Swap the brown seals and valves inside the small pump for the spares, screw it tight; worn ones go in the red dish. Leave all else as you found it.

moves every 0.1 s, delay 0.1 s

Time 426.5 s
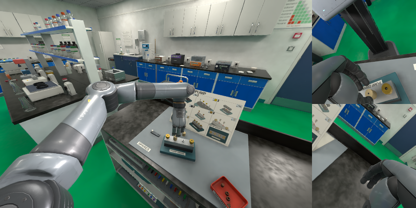C531 R638588286499600500560500580056t517511624i527583625m506583624r484583621e607519182 L526605353499599517496483599020t517470623i525434624m506434624r487460567e454540330

L473495525503449500500t500505501i500498501m500499501r500500501e459490493
L470499528501448500500e460493491
L469503530500448500500r500500501e463494489
L469507530500448499500e467493488
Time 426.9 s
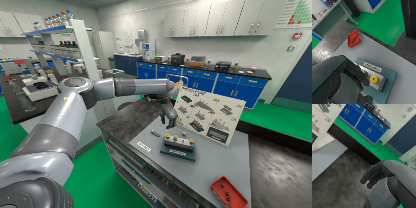C531 R638588286499600500560500580056t517511624i527583625m506583624r484583621e607519182 L516604363487598516435479573019t517470623i525434625m506435624r487460567e437536327

L469511530500447498500e469494487
L470515528500448497500e472496487
L471519526500449496500e475497487
L476522521501453495500e480497488
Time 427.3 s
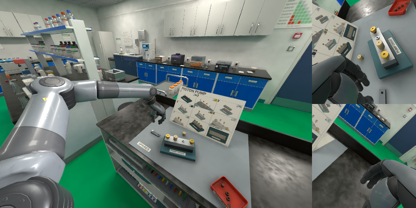C531 R638588286499600500560500580056t517511624i527583625m506583624r484583621e607519182 L501610377482598500402482495020t517471623i525434625m506435624r487460567e423533322

L480524517502456495500e486497491
L486522511503460496500e490498493
L492518505503464496500e489507495
L495517501504467496500e485519496
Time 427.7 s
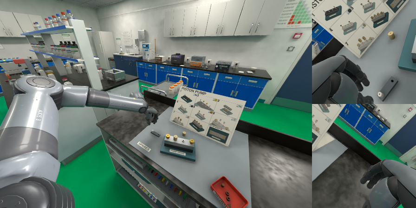C531 R638588286499600500560500580056t517511624i527583625m506583624r484583621e607519182 L494619383491599494424489436020t517471623i525434625m506435624r487460567e417532318

L496517500506464497500e485530498
L497515500507460497500e489534500
L498512500509461496500
L500509499509470497500
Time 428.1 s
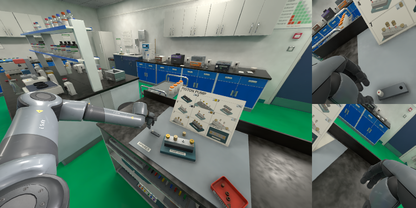C531 R638588286499600500560500580056t517511624i527583625m506583624r484583621e608519182 L493626384499600500470499405020t517471623i525434625m506435624r487460567e411543317

L501506499507480499500
hold
L500501500501498500500
hold
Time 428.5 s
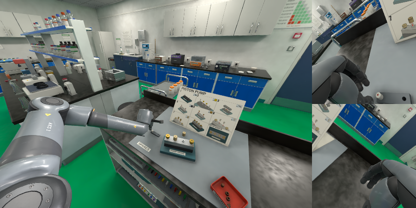C531 R638588286499600500560500580056t517511624i527583625m506583624r484583621e607519182 L493628384500600508494508400020t517471623i525434625m506435624r487460567e413549319

hold
hold
L502501499499500500500
L504502498498499500500
L505503497
